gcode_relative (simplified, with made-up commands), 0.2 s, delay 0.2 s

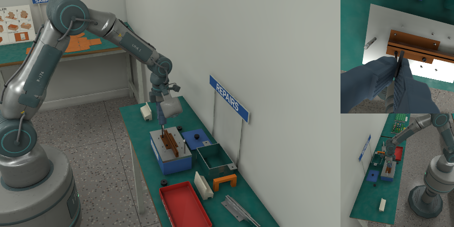R 524 214 166, 0 -1 -100, 12 -99 1, 3. Base. Camera 438 -901 898, 9 84 -53, 99 -13 -3

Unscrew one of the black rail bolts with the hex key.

G91 G1 X-0.1 Y-0.3 Z0.5 A0.0 B0.0 C-16.8 S0.1
